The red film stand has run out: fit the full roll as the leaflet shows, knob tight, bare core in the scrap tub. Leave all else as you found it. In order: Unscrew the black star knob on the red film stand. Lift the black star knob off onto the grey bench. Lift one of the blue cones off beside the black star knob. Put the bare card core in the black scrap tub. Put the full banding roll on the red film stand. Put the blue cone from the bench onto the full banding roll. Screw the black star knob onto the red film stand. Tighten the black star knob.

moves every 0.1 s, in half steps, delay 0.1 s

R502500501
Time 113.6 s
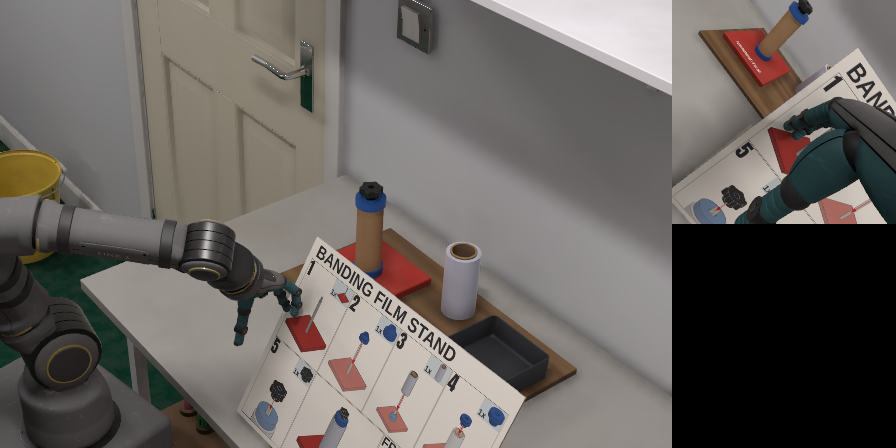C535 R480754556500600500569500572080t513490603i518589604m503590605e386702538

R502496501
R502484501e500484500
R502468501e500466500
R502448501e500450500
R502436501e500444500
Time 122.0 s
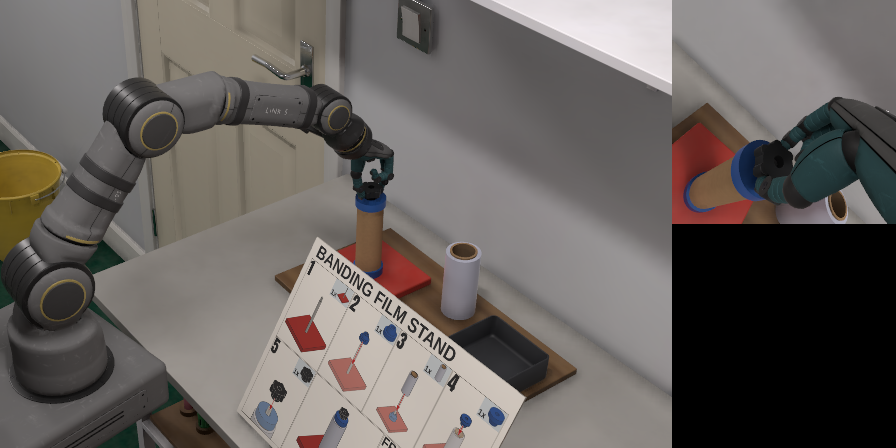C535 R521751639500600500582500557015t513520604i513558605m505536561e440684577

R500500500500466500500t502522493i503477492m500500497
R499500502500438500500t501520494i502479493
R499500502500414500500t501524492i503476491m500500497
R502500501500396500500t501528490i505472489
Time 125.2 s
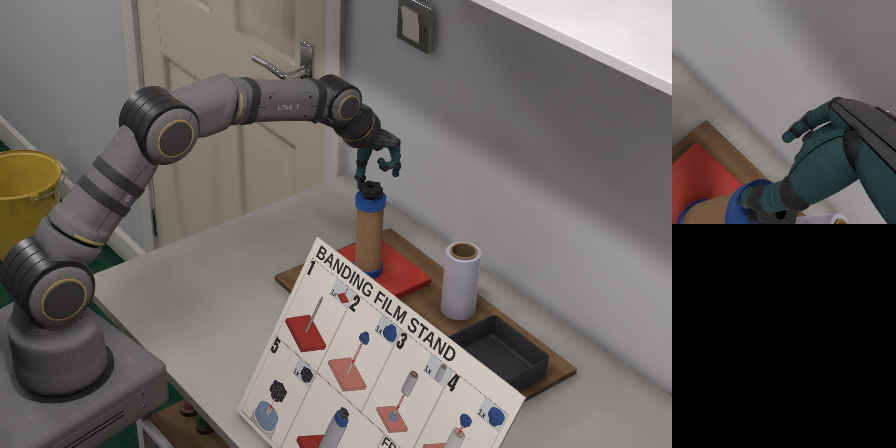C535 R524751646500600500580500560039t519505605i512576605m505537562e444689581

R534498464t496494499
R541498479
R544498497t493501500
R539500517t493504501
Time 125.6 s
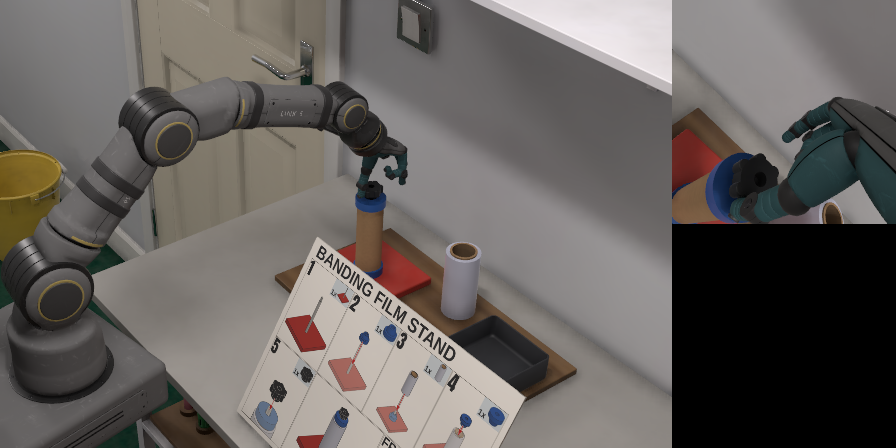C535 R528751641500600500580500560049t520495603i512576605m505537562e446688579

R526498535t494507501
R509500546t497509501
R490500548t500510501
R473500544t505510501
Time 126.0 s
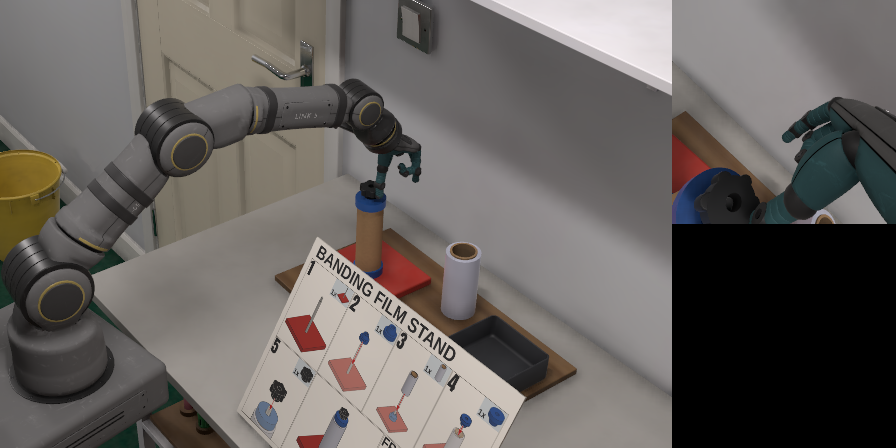C535 R533750643499600500580500560048t507496603i512576605m505537562e450694582

R460500531t509507501
R451500515t513501501
R455502493t513494501
R465502474t510488501
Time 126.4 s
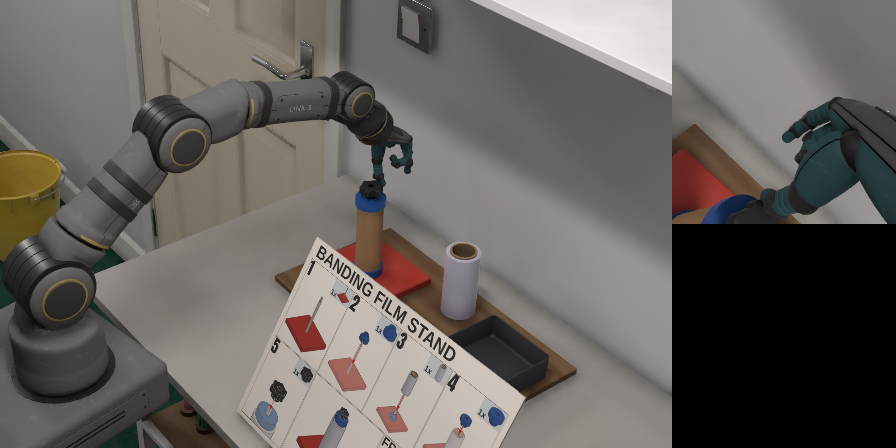C535 R529750649500600500580500560028t507515603i512576605m505537562e447693584

R486502458t505486500
R503500453t501487500
R522500457t497489499
R535498465t495492499
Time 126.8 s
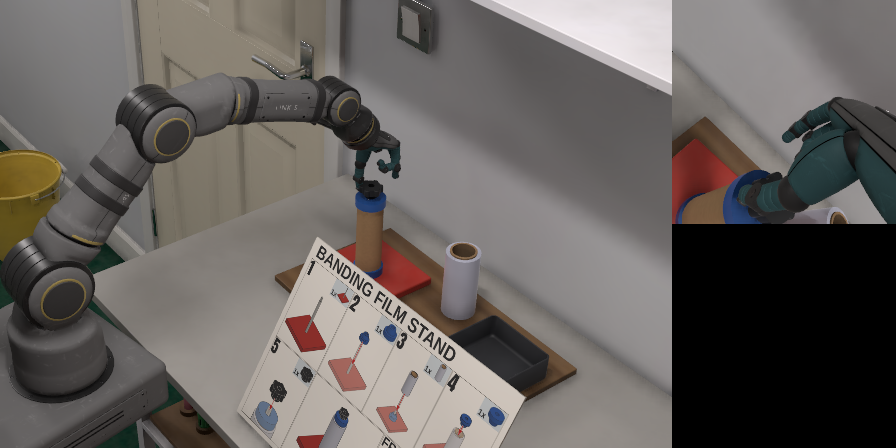C535 R524750644500600500580500560040t521504604i512576605m505537562e444688580

R543498484
R544498501t493500500
R536498522t492504501
R525498536t494507501
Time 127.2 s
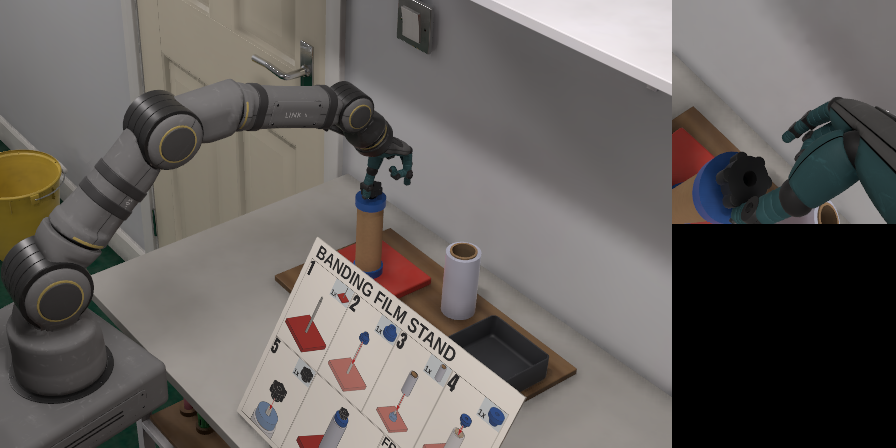C535 R530750640500600500580500560050t517493603i512576605m505537562e447690579

R505500545t497508501
R487500548t501510501
R469500542t506509501
R456500529t510507501
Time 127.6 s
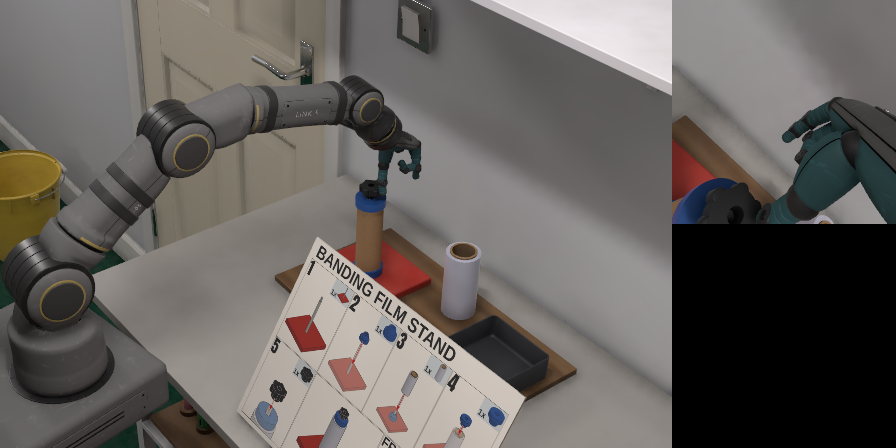C535 R533750645500600500580500560044t502500603i512576605m505537562e450695583

R452502510
R455502489t511493501
R468504468t510487501
R488502455t507484500
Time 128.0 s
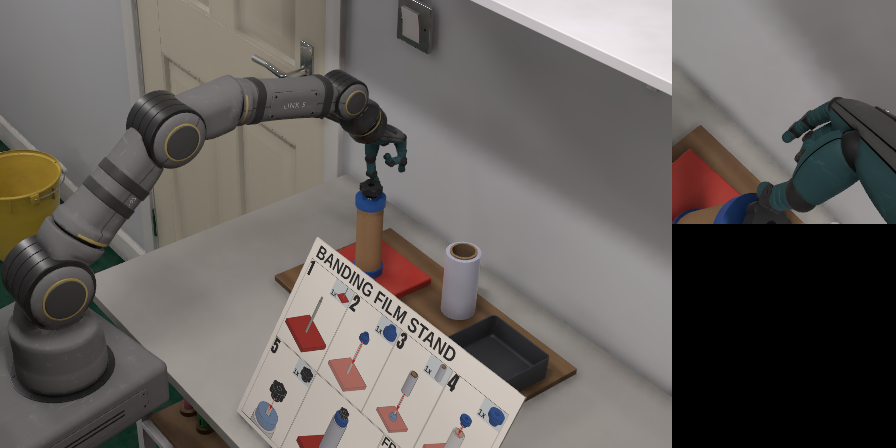C535 R526750649500600500580500560028t512516604i512576605m505537562e446691583

R508500453t503486499
R526500457t498489499
R538498472t496492499
R543498487t494497500
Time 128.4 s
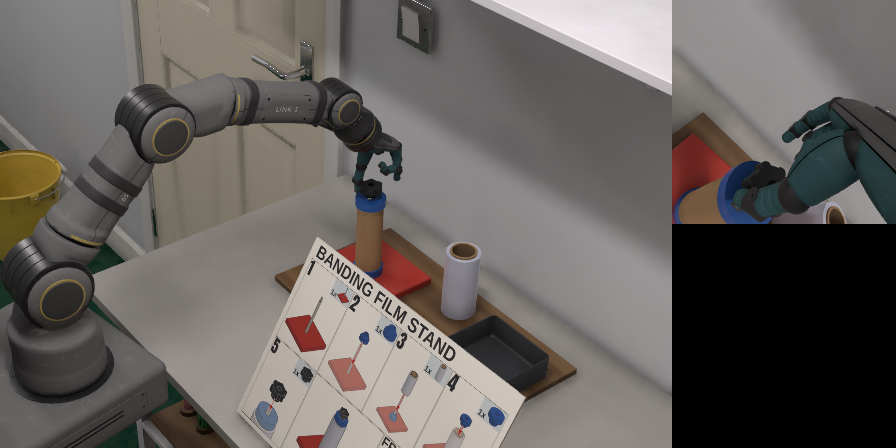C535 R525750642500600500580500560044t522499603i512576605m505537562e444687579

R542498507t493502501
R537498523500506500500t492507501
R526500530500536500500t495510501
R513502529500570500500t498511500
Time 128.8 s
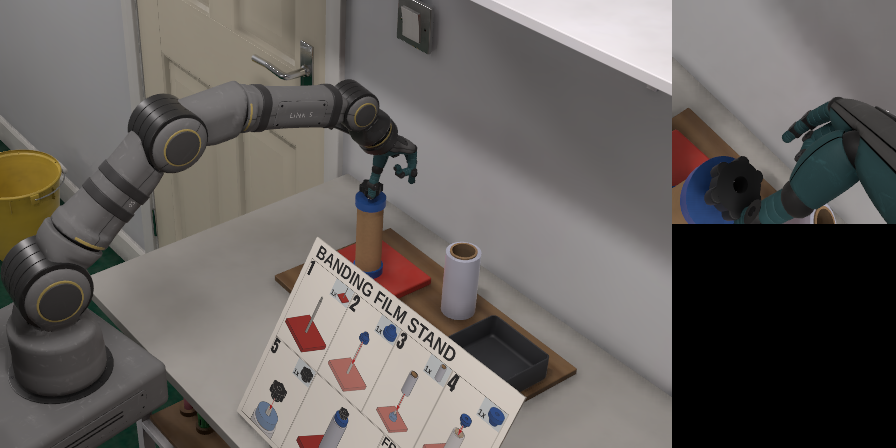C535 R532750641499600500580500559050t513493603i512576605m505537562e448692580

R492500521498598499500t502509500
R474498508499610497500t507506500
R460498489499616497500t509501501
R451500470499616497500t510493501
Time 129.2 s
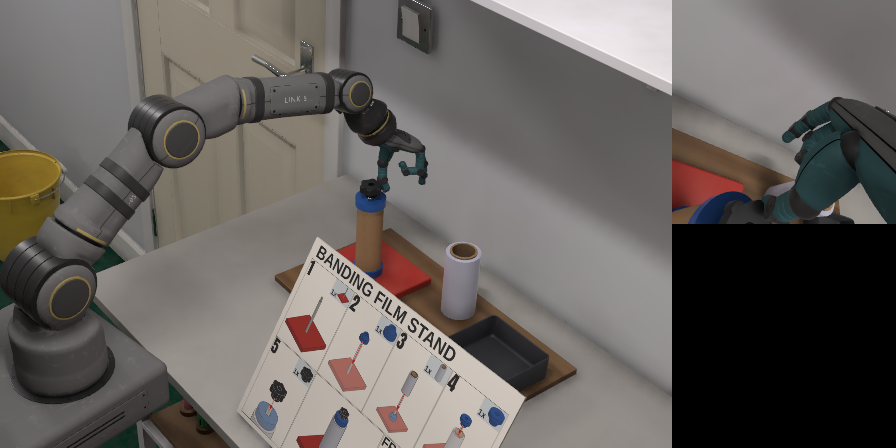C535 R533750643498600500598502519030t504513602i512576605m505537562e444696591

R448502451499616497500t507485502
R451504442497610498500t501480501
R455502451497580498500t495480500
R461500469t494486499
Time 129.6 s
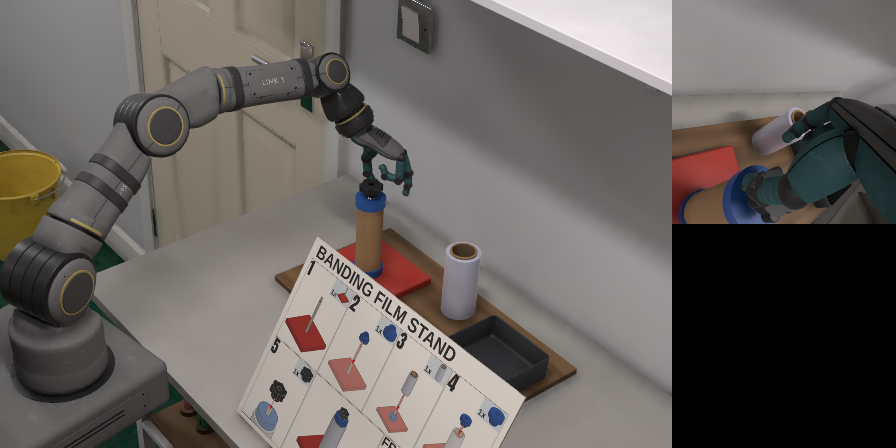C535 R526749638499600501590501456034t524509604i512576605m505537562e439699599

R469498497498516499500t493494500
R477498519t494499500
R494498529t495504501
R508498529t497505501
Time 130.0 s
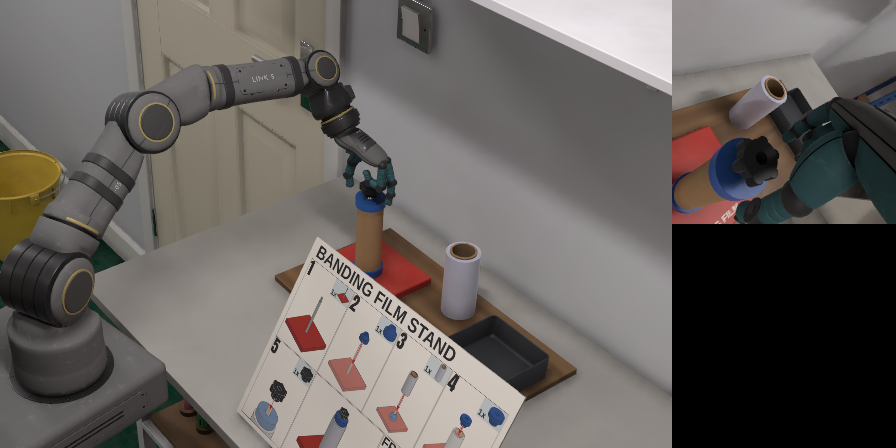C535 R520749635500600500580500440047t515496603i512576605m505537562e436699600

R512498519t499505501
hold
hold
hold
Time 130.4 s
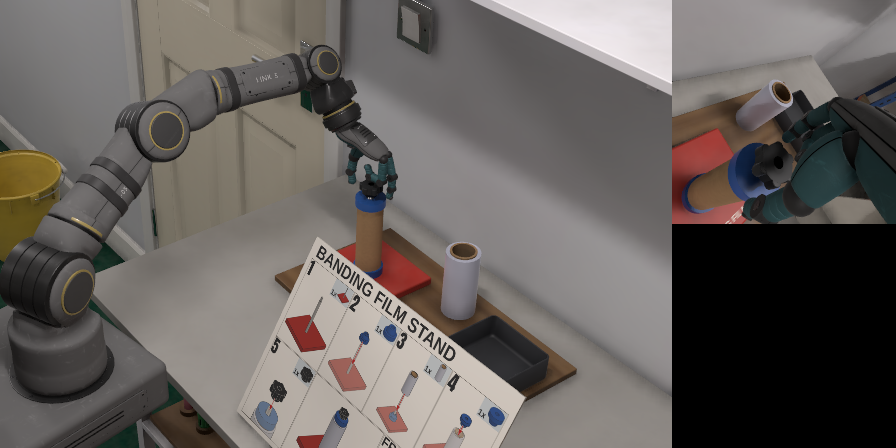C535 R521749639500600500580500439042t513502604i512576605m505537562e439703602

hold
R499500497500506500500t500505500i500495500
R499500497500512500500
R499500497500516500500t500505500i500495500
R499500497500514500500t500504500i500495500
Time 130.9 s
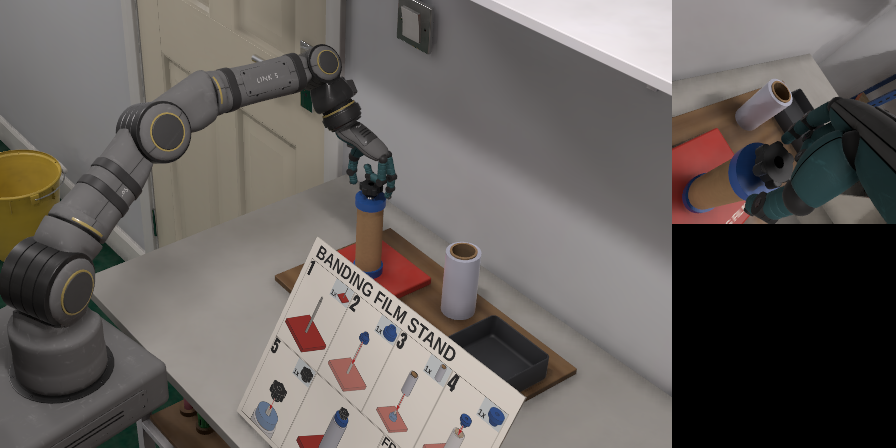C535 R521749639500600500578500438037t513505604i512573605m505537562e439704602

R499500497500510500500t500504500
Rt500500501i500499500
Rt501509499i501490499
Rt500502500i500499500
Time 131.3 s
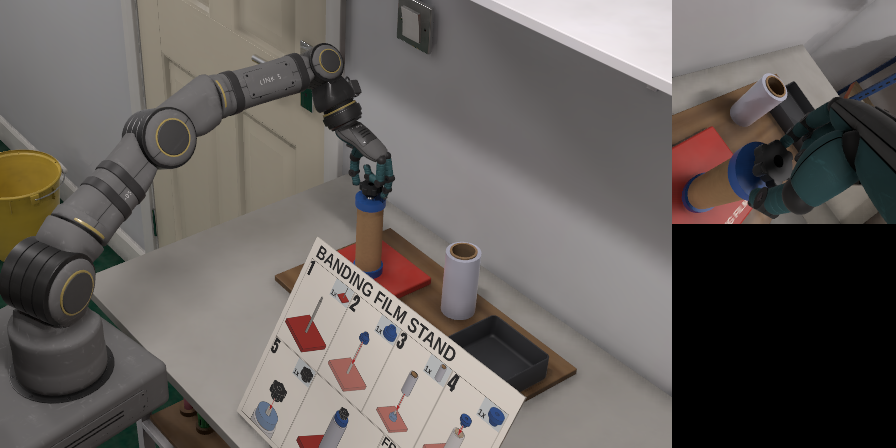C535 R521749639500600500574500432031t512509604i512569605m505537562e441707602

Rt501508499i501492499
Rt500498500i500504500
Rt500504500i500496500
Rt500503500i500497500
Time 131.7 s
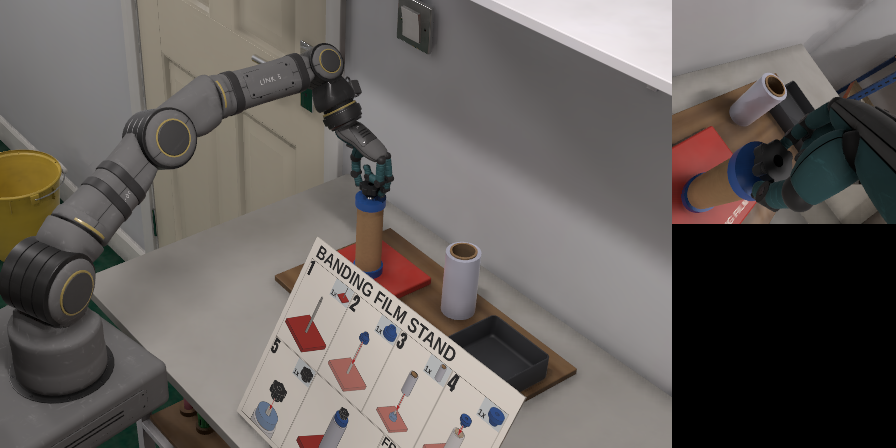C535 R521749639500600500574500432024t513514604i513564605m505537562e441707602

Ri500496500
Rt500504500i500496500
Rt500504500
Ri500501500
Ri500497500
Rt500509498i501490498m500500498
Rt501515496i502483496m500500497
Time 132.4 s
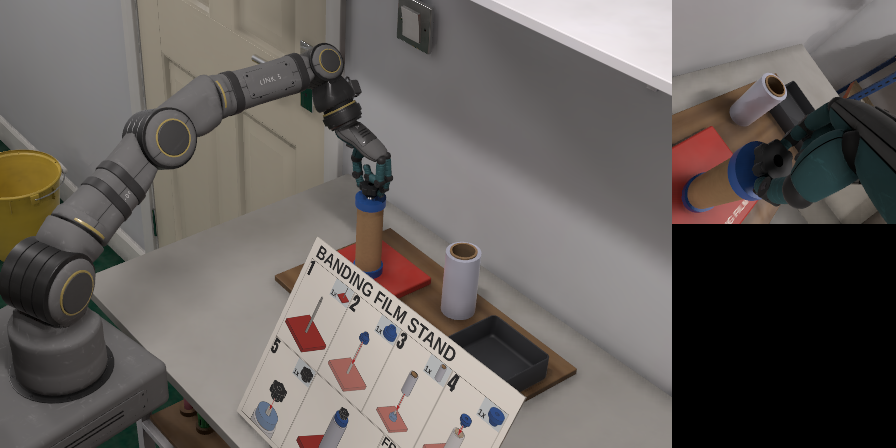C535 R521749639500600500574500432018t513518604i513561605m505537562e441707602

Rt501517496i502482495
R503498499502486501500t501515496i502485496m500500497
R503496499502458501500t500508498i501491498
R503494499500424500500m500500497
R501496498500390500500t500510498
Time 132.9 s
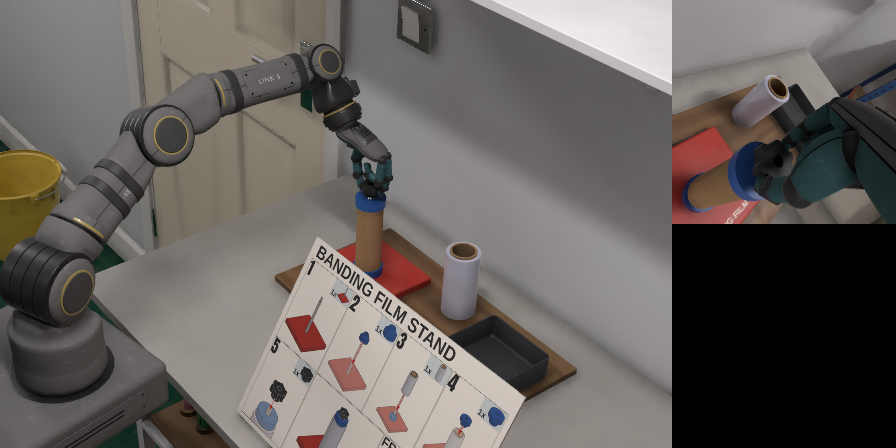C535 R521749639500600500578500438016t513519604i513559605m505537558e439704602

R501496498500368500500t501513497i501489497m500500497
R498498499502356501500t501515497i502487497
R498498499502354501500t501516496i502485496m500500498
R498498499503354499500t501518495i503482495m500501498
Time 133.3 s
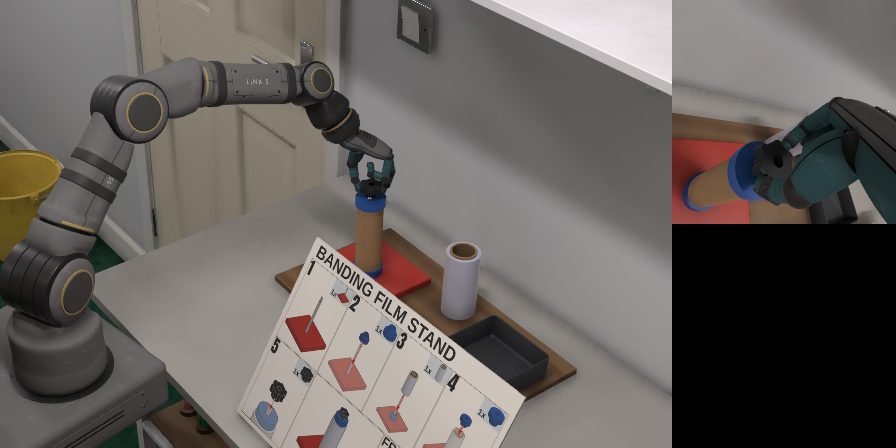C535 R521749639499600499600501500016t514519604i512559605m505537555e433687591

R500498500503354499500t501518495i503479494
R502496501503354499500
R502494501504354500500t501517495i503479494
R502494501503352502500
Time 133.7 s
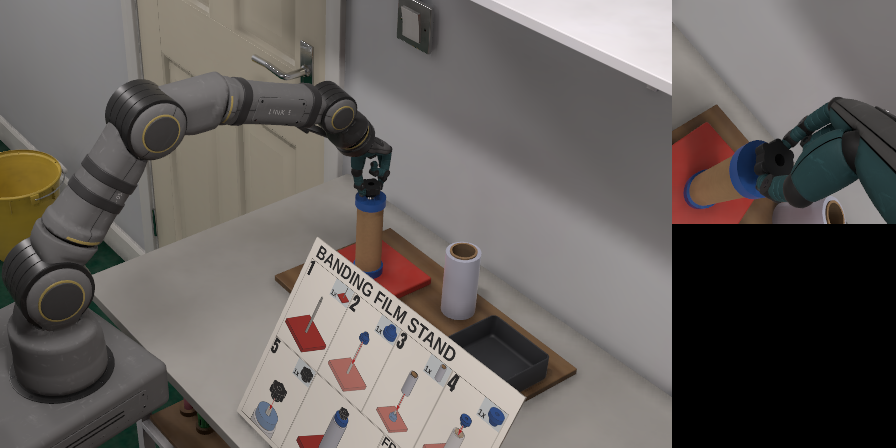C535 R521749639500600498568502574015t513521604i513560605m505538553e443684574

R502494501505364503500
R501492498503386502500
R502494497503414502500
R500496496502448501500t504519495
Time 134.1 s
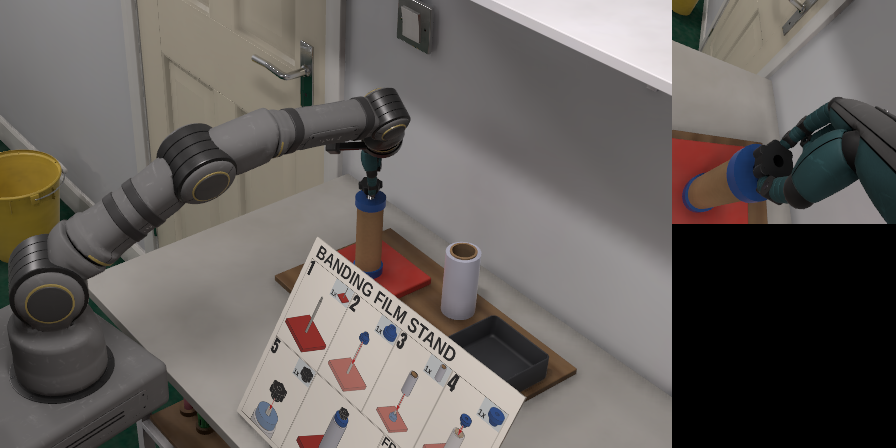C535 R521748639500600499496501600015t512520604i514559605m505538553e459700572

hold
hold
R498500499t502513497i501486496
Rt501508499i500491498
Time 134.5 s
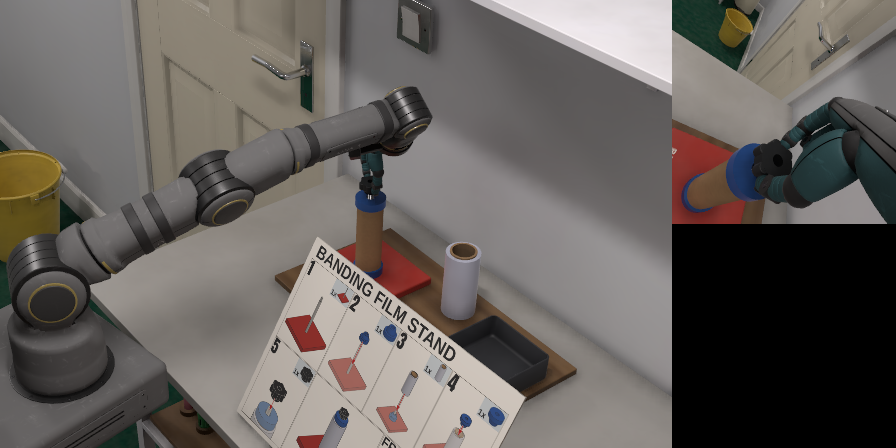C535 R521748639500600500473500596015t513520604i514559605m505538553e463711577

hold
hold
R494484506500506500500i501492498
R483462516500514500500
